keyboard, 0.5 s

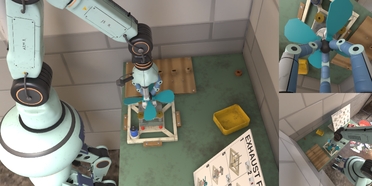R -60 870 719, 1 100 0, 5 0 100, 18, tips 0 -17 146, 15 9 146, -15 9 146. Base. Camera 1035, -8 77 64, 99 10 0

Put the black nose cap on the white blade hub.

> a1 r4 w1 i1 z6 thumb 0 -13 5 index 14 8 6 middle -15 9 7
